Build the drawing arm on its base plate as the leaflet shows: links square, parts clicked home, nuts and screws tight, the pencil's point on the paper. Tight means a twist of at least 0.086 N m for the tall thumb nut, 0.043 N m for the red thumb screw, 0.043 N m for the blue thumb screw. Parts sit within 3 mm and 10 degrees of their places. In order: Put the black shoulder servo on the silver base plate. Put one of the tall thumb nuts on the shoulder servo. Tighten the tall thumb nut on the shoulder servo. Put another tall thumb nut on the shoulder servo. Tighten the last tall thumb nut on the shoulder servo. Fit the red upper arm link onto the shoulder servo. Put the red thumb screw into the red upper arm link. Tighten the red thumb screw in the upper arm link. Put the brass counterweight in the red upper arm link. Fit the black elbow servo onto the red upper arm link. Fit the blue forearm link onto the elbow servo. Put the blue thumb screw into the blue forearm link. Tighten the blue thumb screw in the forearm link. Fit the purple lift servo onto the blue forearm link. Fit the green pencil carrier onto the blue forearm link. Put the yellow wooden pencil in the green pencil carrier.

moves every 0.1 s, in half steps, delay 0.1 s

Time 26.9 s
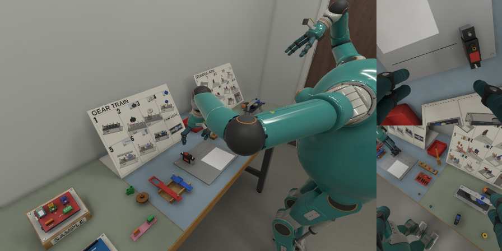C531 R633546499438578496506509599126t500425646i512574647m488574647e716544540 L507621430489597523409500458081t500553646i512455646m488456645e533562344

L527494536501534508500t500491498i500512486m500512487
L527498536498534506500t500491494i500511489m500510491
L527500539496534505500t500491491i500510495m500510497
L527502539496534505500t500490487i500510498m500506499
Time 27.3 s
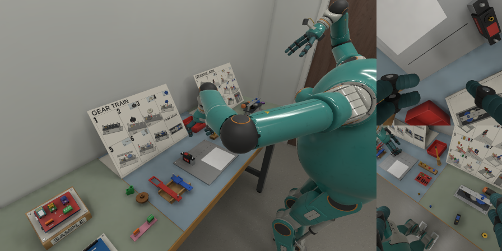C531 R633546499438578496506509599126t500425646i512574647m488574647e716544540 L514620439490596525401494487052t500541641i512471631m488473631e531565350

L528504538496534507500t500489489i500505500m500505500
L527508536496534507500t500491493i500505500m500504500
L527510536495534506500t500493497
L525512538495532506500t500494500i500502500
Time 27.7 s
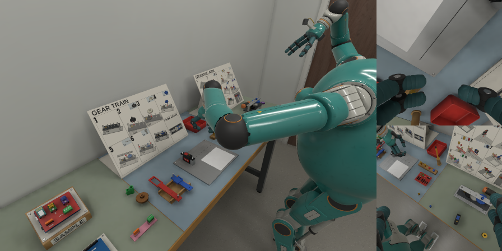C531 R633546499438578496506509599126t500425646i512574647m488574647e716544540 L520622447492597524402488513034t500529629i512478631m488478631e529569359

L527516536495532506500t500495500
L525518535492534503500t500496500
L524516534489534501500t500495499i500503499m500503499
L522516532486530498500t500499500i500501500m500501500
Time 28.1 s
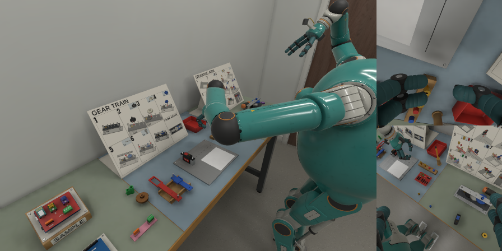C531 R633546499438578496506509599126t500425646i512574647m488574647e716544540 L525625455495598520408488538027t500523629i512479631m488479631e527572369

L522518532484530497500t500499500i500499500m500499500
L522518532483530496500i500499500m500499500
L521518531483528496500i500499500m500499500
L519518530483528496500
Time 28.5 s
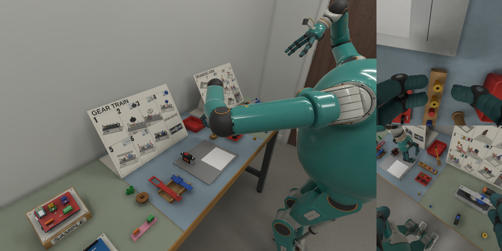C531 R633546499438578496506509599126t500425646i512574647m488574647e716544540 L530629462501600507419497559026t500522629i512479631m488479630e528574383

L518520529483528496500
L516524524485524495500
L512520516490516496500
L506508508
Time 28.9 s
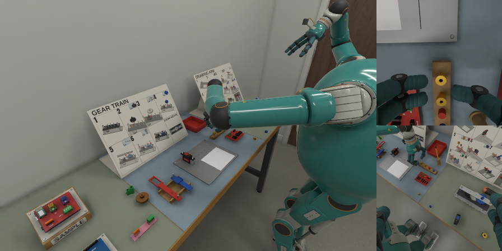C531 R633546499438578496506509599126t500425646i512574647m488574647e716544540 L534634467505600496430506571026t500522629i512479631m488479631e529575393

hold
L500502500500500500500
hold
L500500500
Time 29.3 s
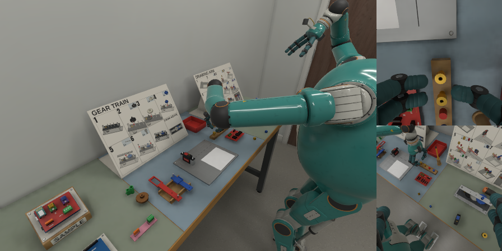C531 R633546499438578496506509599126t500425646i512574647m488574647e716544540 L534634467505600495431507572026t500522629i512479631m488479631e530576395

L500504500
L497516500
L497526500
L500526500
L500518500
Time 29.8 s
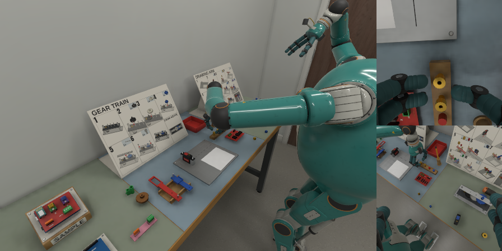C531 R633546499438578496506509599126t500425646i512574647m488574647e716544540 L534638467505600495431507572026t500522629i512479631m488479631e530578395

hold
L500502500
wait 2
Lt500495500i500505500m500505500
hold
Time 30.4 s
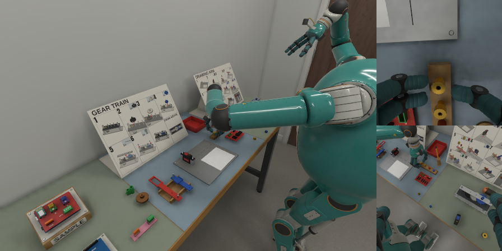C531 R633546499438578496506509599126t500425646i512574647m488574647e716544540 L534640467505600495431507572026t500522629i512479631m488479631e531579395

Lt500495500i500505500m500505500
Lt500497500i500505500m500505500
Lt500497500i500505500m500505500
Li500505500m500505500
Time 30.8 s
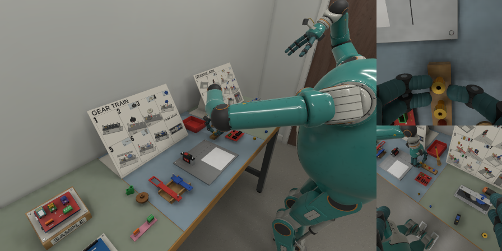C531 R633546499438578496506509599126t500425646i512574647m488574647e716544540 L534640467505600495431507572014t500517630i512485631m488485631e531579395

Lt500497500i500505500m500505500
Lt500499500i500500499m500505500
Lt500501500i500499500m500505500
Lm500505500
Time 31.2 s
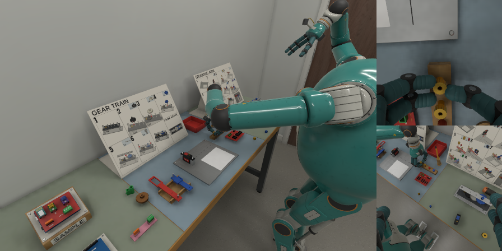C531 R633546499438578496506509599126t500425646i512574647m488574647e716544540 L534640467505600495431507572008t500515630i512488631m488491631e531579395

Lt500498499i500502499m500500499
Lt500496498i500504499m500500499
Lt500494497i500505498m500501498
hold
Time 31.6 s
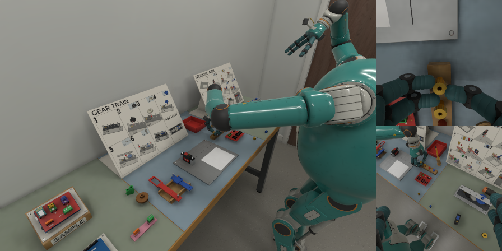C531 R633546499438578496506509599126t500425646i512574647m488574647e716544540 L534640467505600495431507572007t500514629i512488631m488493630e531579395

Li500505497m500502499
Lt500497499i500506498
hold
hold
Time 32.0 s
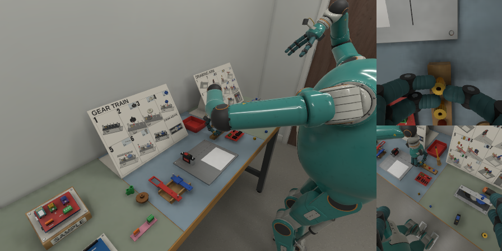C531 R633546499438578496506509599126t500425646i512574647m488574647e716544540 L534640467505600495431507572004t500513628i512488631m488495629e531579395

L498474496504502501500t500496499i500506497
L492450488512502505500
L477442459526504512500
L465448427535508520500
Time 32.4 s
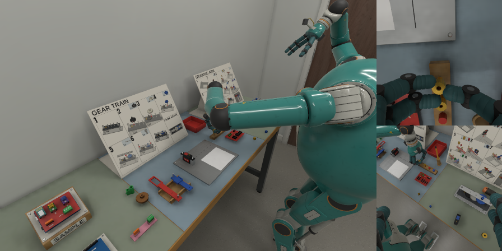C531 R633546499438578496506509599126t500425646i512574647m488574647e716544540 L533634466503600499432503573004t500513629i512488631m488495629e529576392

L455450408530510521500
L452456403518510516500
L448468402505510512500e516446387
L446482400495510509500
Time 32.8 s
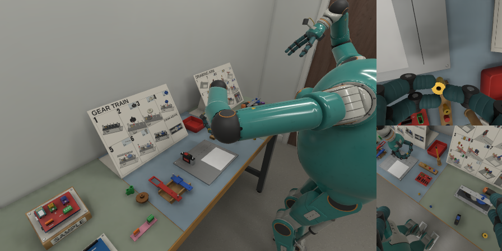C531 R633546498438578496506510599126t500425646i512574647m488574647e716544540 L523623448489597521438477575004t500513629i512488631m488495629e528568362

L445498399486510501500
L445510402480510493500
L449520413473508485500
L455524427470508477500
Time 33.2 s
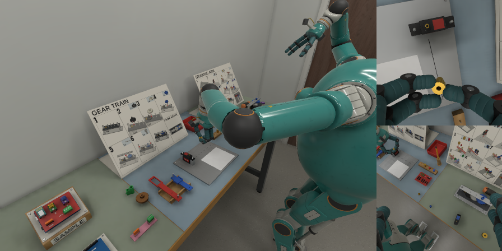C531 R633546499438578496506509599126t500425646i512574647m488574647e716544540 L510623424490599511445486582004t500513629i512488631m488495629e532559345

L467528447476506479500
L479528466483504486500
L492518482491502492500
hold
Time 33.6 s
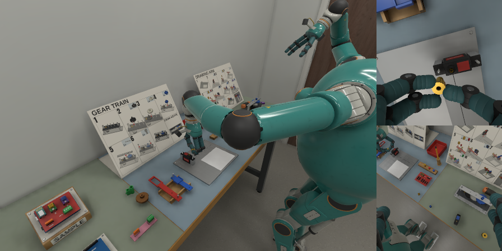C531 R633546499438578496506509599126t500425646i512574647m488574647e716544540 L504629413505600495448507585004t500513629i512488631m488495629e531561348

hold
hold
hold
L502504501
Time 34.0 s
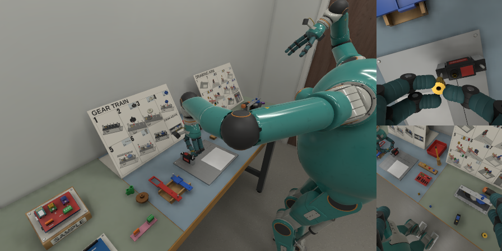C531 R633546499438578496506509599126t500425646i512574647m488574647e716544540 L504629413505600495448507585004t500513629i512488631m488495629e531561348

L502508501502500501500
L502508501
L500508500i500507496m500501500
L500508503
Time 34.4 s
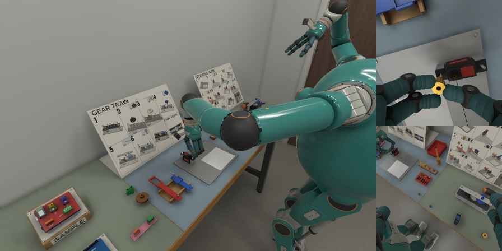C531 R633546499438578496506509599126t500425646i512574647m488574647e716544540 L504630413504600495448506585004t500513629i512488631m488495629e531562348

L500508503502500501500
L500508500
hold
L500504500
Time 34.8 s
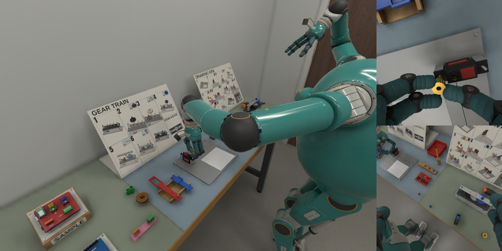C531 R633546499438578496506509599126t500425646i512574647m488574647e716544540 L504632413504600496448505585003t500513629i512488631m488496629e531563348

L500506500
L500506500
L500504500
L500504500
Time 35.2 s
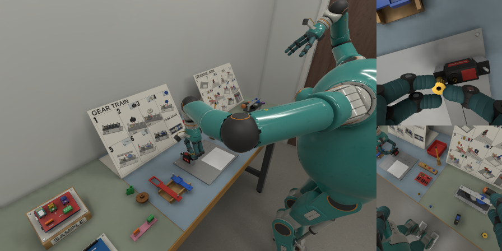C531 R633546499438578496506509599126t500425646i512574647m488574647e716544540 L504633413504600496448505585003t500513629i512488631m488496629e531563348

L500506500
L500506500
L500504500
L500500500
hold
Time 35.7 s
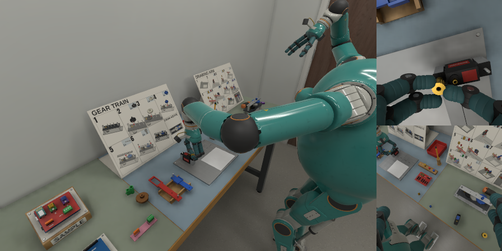C531 R633546499438578496506509599126t500425646i512574647m488574647e716544540 L504634413503600496448505585003t500513629i512488631m488496629e531564348

hold
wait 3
L501500498501540498500
L501500496504580498500
L501500496506594500500
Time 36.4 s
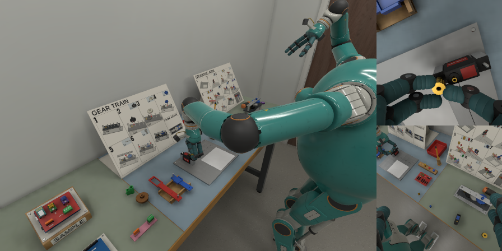C531 R633546499438578496506509599126t500425646i512574647m488574647e716544540 L504634413503600496467505594003t500513629i512488631m488496629e531563348

L501500496506594500500
L500500494504594498500
L498500496504594498500
L497500495506596500500
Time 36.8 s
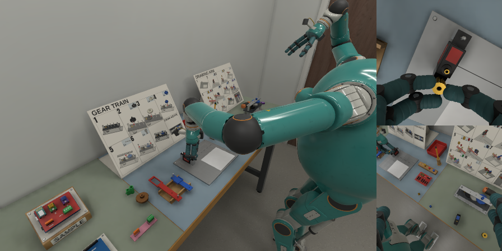C531 R633546499438578496506509599126t500425646i512574647m488574647e716544540 L504634412501600497537502593004t500513630i512488631m488496629e532563346

L497500495506596500500
L495500496503594500500
L495500496503588500500
L497500497502556501500
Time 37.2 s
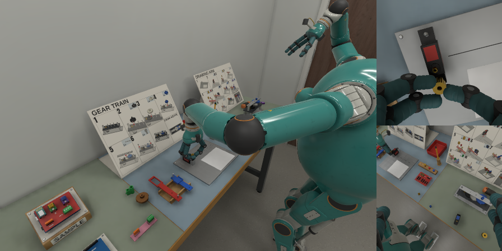C531 R633546499438578496506509599126t500425646i512574647m488574647e716544540 L504634411500600499589500546004t500513630i512488631m488496629e533562344

hold
hold
hold
L500498500500478500500t500498499i500503498
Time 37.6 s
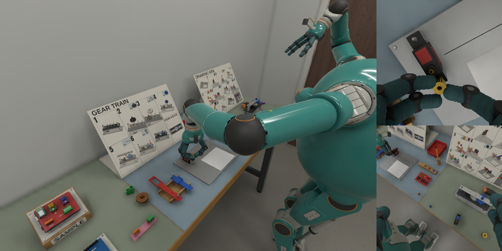C531 R633546499438578496506509599126t500425646i512574647m488574647e716544540 L503634411499600500595501531004t500513630i512488631m488496629e533562344

L500494500500454500500t500499500i500501500
L502494501500424500500t500501500i500498500m500498500
L503496503500398500500t500503499i500497499m500497500e500492500
L503498505499388502500t500504499i500496499m500495500
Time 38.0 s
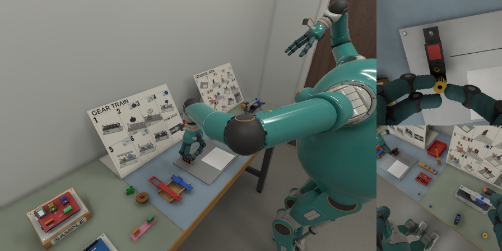C531 R633546499438578496506509599126t500425646i512574647m488574647e716544540 L504633411500600500565500576008t500515631i512487631m488495628e533561344

L502498507499386502500t500505499i500494500m500490501
L503502505500386500500i500497500m500490501
L500500506500386500500t500501500m500492502
L499500507500386500500t500499500
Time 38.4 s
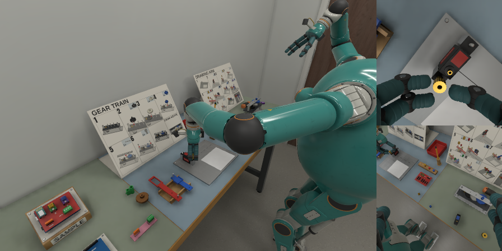C531 R633546499438578496506509599126t500425646i512574647m488574647e716544540 L504633412500600500496500600018t500520630i512483631m488486629e533562344

L498500506499388502500
L497502503497388500500
L496500502497386500500t500499500
L495500503499386502500
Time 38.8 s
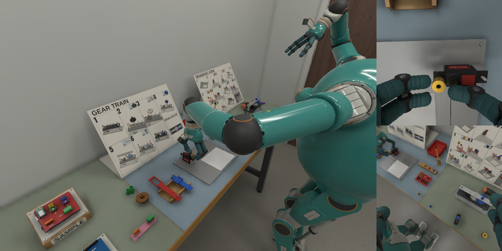C531 R633546499438578496506509599126t500425646i512574647m488574647e716544540 L504633413500600499422501562018t500519630i512483631m488484631e532563346

L495500503500386500500e498496506
L494500500500386500500
L494500498499386502500
L496500499499386502500
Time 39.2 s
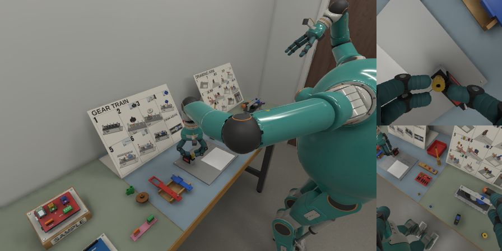C531 R633546499438578496506509599126t500425646i512574647m488574647e716544540 L502633414500600500405500470018t500518630i512483631m488484631e532563346

L494500498500386500500
L495500496500388500500
L497500495499388502500
L500500494497386500500
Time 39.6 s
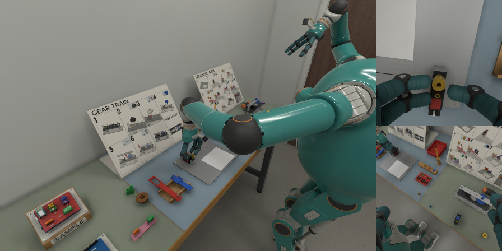C531 R633546499438578496506509599126t500425646i512574647m488574647e716544540 L501633413500600500460500408018t500518630i512483631m488484631e532563346

L500500494500394500500
L500500497500434500500
L498500499500476500500
hold
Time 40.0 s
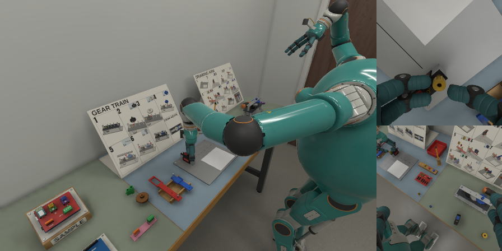C531 R633546499438578496506509599126t500425646i512574647m488574647e716544540 L501633412500600500510500400018t500518630i512483631m488484631e533564345

L500500500
Lt500496500i500504500m500504500
L500500500500502500500t500495500i500505500m500505500
Li500505500m500505500
L500502500500502500500t500496500i500505500m500505500
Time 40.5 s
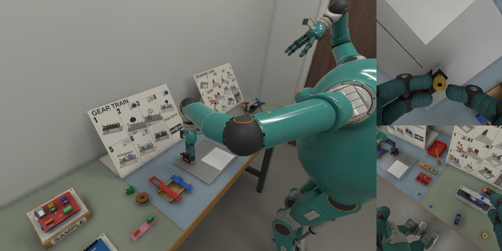C531 R633546499438578496506509599126t500425646i512574647m488574647e716544540 L501633412500600500510500400013t500515630i512485631m488486631e533564345

L500502500500504500500t500501500i500499500m500505500
Li500499499m500505500
L500502500500510500500m500505500
L500500503500548500500t500499499i500502499m500500499
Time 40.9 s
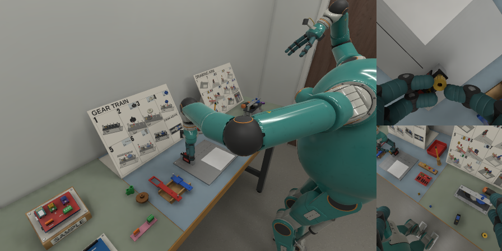C531 R633546499438578496506509599126t500425646i512574647m488574647e716544540 L501633412500600500508500400009t500514630i512486631m488492631e532564345

L502500504500588500500t500496498i500505499m500501499
L503500505501606498500t500493496i500507497m500502497
L503500505501610498500t500493496m500503497
L503500505500610500500i500507497m500504498e499494502
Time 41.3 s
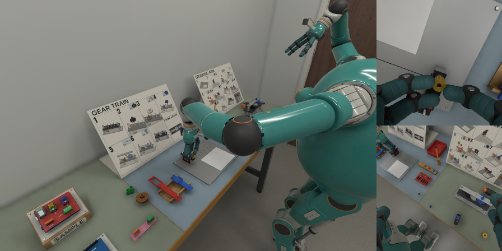C531 R633546499438578496506509599126t500425646i512574647m488574647e716544540 L502633413501600500454500411006t500513629i512487630m488494629e532564346

L505500504502610501500t500494497
L506500502501610498500
L506500500501610498500t500494497i500508497
L506500500501610498500t500493497
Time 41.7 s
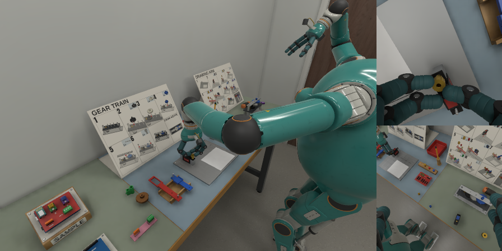C531 R633546499438578496506509599126t500425646i512574647m488574647e716544540 L503633414501600500401501485003t500512629i512486631m488498627e532563346

L505500497500610500500
L505500497502610501500
L504502495501610498500i500510495m500501500
L504502493501610498500
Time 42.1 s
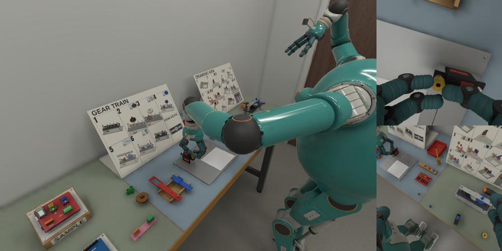C531 R633546499438578496506509599126t500425646i512574647m488574647e716544540 L504633414500600500422500563003t500512629i512486631m488498627e532563346

L502502491500610500500
L499502492500608500500e502490494
L499502492501608498500
L497502492501610498500
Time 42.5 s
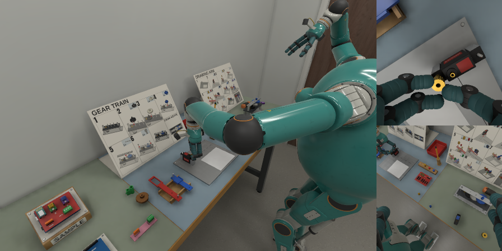C531 R633546499438578496506509599126t500425646i512574647m488574647e716544540 L505633413500600499494501600002t500512629i512486631m488499627e533562345

L495502493502610501500
L492502493502610501500
L492502493501610498500
L491502495501610498500
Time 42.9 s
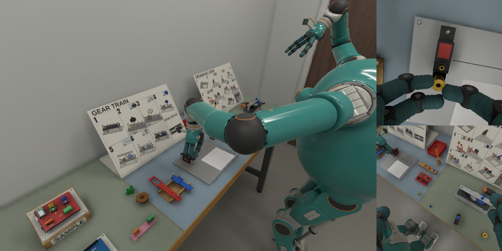C531 R633546499438578496506509599126t500425646i512574647m488574647e716544540 L504633411499600500570500571002t500512630i512486631m488499627e533561344

L490502496500610500500
L490502499502610501500
L492502501501608498500
L490502502501608498500
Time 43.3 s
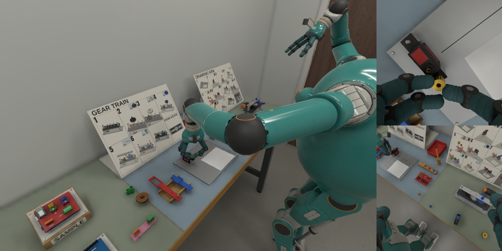C531 R633546499438578496506509599126t500425646i512574647m488574647e716544540 L503633411499600500600501496003t500512630i512486631m488499627e533562343

L492502503501610498500e498496506
L493502508503610500500
L495502506502602501500
L498502506500564500500
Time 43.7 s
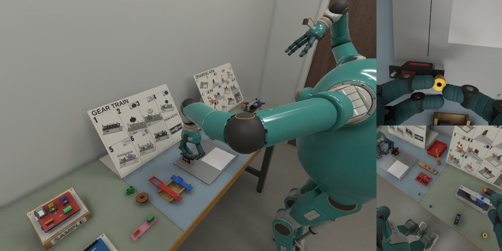C531 R633546499438578496506509599126t500425646i512574647m488574647e716544540 L502633411500600501572500431003t500512630i512487631m488499627e533561344

L499502504500524500500
hold
hold
L502500501500478500500t500495497i500507497
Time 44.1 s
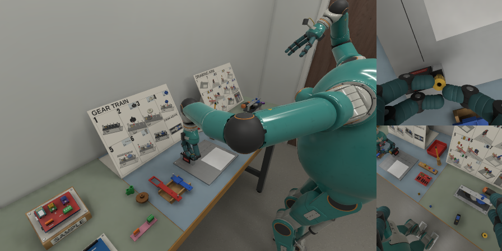C531 R633546499438578496506509599126t500425646i512574647m488574647e716544540 L501633411500600501549500413003t500512630i512487631m488499627e533561345

L502500501500452500500t500498499i500502499
L503500500500420500500t500501500i500499500m500499500
L504500498500396500500t500502500i500498500m500498500
L506500500499384502500t500504500i500496500m500496500
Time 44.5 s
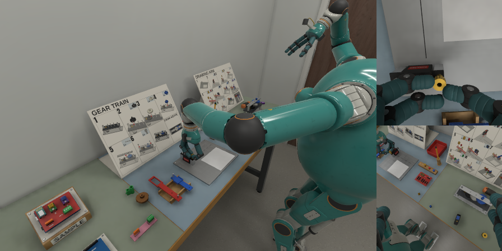C531 R633546499438578496506509599126t500425646i512574647m488574647e716544540 L502633411500600501575500434003t500513630i512486631m488498627e533561344

L506500500497384500500t500504500i500495500m500495500
L506500502500384500500t500506500i500494500m500488502
L506500502500384500500t500503500i500496500m500489503
L504500501499384502500t500501500i500500499m500491503e499494502
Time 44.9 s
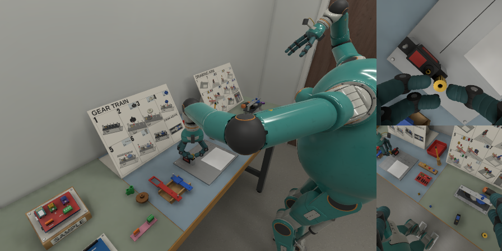C531 R633546499438578496506509599126t500425646i512574647m488574647e716544540 L503633411500600500599500515013t500518630i512482631m488493628e533562344

L505500504497384500500i500503500
L503500505500384500500
L503500505500384500500
L502500504499384502500m500499500
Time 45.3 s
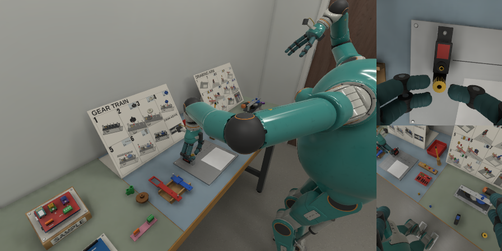C531 R633546499438578496506509599126t500425646i512574647m488574647e716544540 L504633412500600500541500591018t500519630i512483631m488484630e533562344

L500500506499384502500
L500502506500384500500
L498502506498384499500
L496500505498384499500
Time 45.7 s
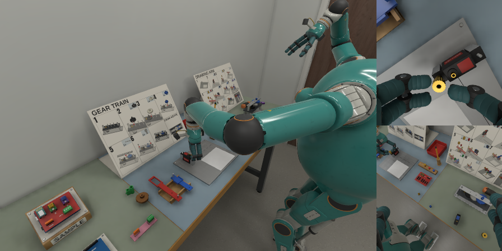C531 R633546499438578496506509599126t500425646i512574647m488574647e716544540 L504633413500600500467500594018t500519630i512483631m488483630e533562345

L495500503499384502500e498498506
L496500502499384502500
L491500498497384500500
L488502490497384500500t500500499
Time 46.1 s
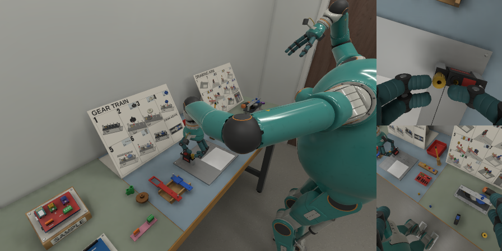C531 R633546499438578496506510599126t500425646i512574647m488574647e716544540 L504633416500600501403500525018t500518630i512483631m488483630e532564347

L486502483496382502500t500500499
L487502473494380500500
L491500477499380502500
L495500493500382500500t500501501
